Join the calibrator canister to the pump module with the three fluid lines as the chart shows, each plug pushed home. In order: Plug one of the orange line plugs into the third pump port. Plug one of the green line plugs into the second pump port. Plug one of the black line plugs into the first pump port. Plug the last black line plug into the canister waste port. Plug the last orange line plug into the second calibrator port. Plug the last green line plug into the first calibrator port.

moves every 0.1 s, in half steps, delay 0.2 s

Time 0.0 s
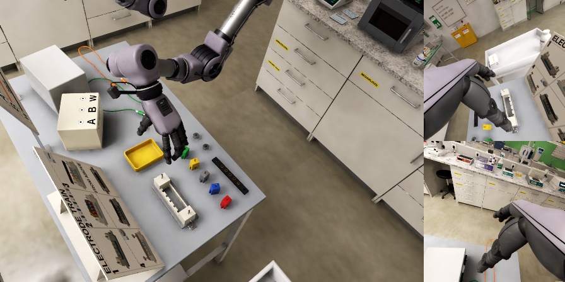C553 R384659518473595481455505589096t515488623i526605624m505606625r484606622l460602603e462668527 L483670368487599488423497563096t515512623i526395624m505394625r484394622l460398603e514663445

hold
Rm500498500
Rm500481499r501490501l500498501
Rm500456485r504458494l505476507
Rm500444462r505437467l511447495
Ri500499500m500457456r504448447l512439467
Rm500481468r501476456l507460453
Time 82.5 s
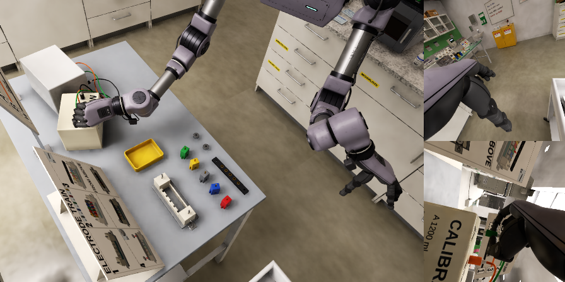C553 R411710418412534533459479411003t517532608i522555610m505545564r488543557l472540552e505677490 L623670339508596472405515526096t515512623i526395624m505394625r484394622l460398603e616674423

Rt501505498
hold
Rt501506498
Rt502507497i500493496r500500499
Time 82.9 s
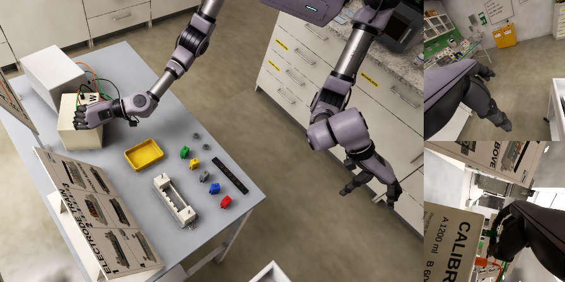C553 R410712418412533533459479411003t516532608i522555610m505545564r488543557l472540552e504677489 L623670339508596472405515526096t515512623i526395624m505394625r484394622l460398603e616674423

R502504501497500501500t502511495i499489493
R502508501492500503500t503517492i499485490
R503512504489500504500t504519491i499483488
R504514506488500505500m500500499
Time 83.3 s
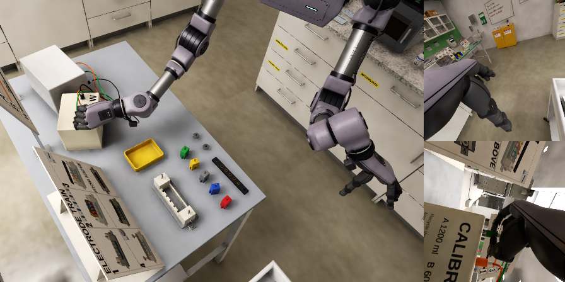C553 R411713418412534532459478411002t515533608i522555609m505545564r488543556l472540552e504677489 L623670339508596472405515526096t515512623i526395624m505394625r484394622l460398603e616674423

R504516506488500505500l500500499
R505520507489500504500
R506522505490500502500
R506524505
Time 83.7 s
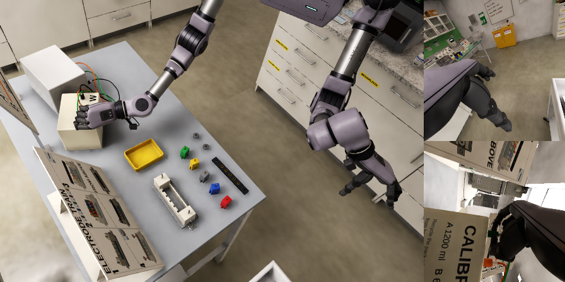C553 R411714419410533530460468414001t514534608i522555609m505545563r488543556l472540551e503677490 L623670339508596472405515526096t515512623i526395624m505394625r484394622l460398603e616674423

R506520505497500501500
hold
hold
R506514505
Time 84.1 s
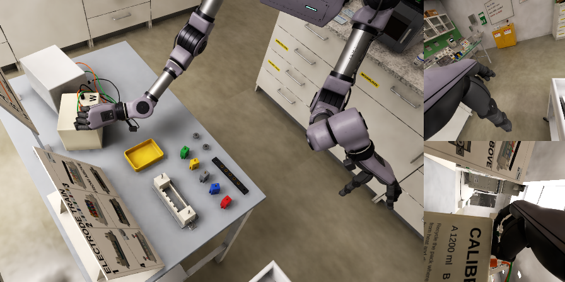C553 R411715419410532528461464415000t513535608i522555610m505545563r488543556l472540551e503676490 L622670339508596472405515526096t515512623i526395624m505394625r484394622l460398603e616674423

R503508504508500497500t504508496i499491495
R501502503514500494500t500499500i500499500
R500498500514500494500i500501500
R500494500513500495500i500499500
